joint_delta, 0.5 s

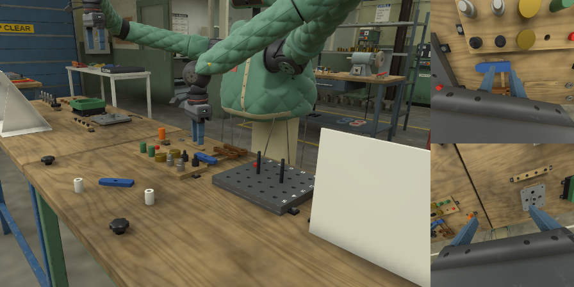R joints 107 48 -85 104 -75 104 -122, 737 -229 363, 0 0 -100, 0 -100 0, 110. L joints -48 131 33 125 100 -57 47, 623 290 78, 0 0 -100, -23 -97 0, 30. Torso joints 664. Base. Camera 1212 1075 382, -61 -73 -31, -77 64 1

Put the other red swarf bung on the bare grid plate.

R501501501501501500501500 L423637584436535527472500 B500500500
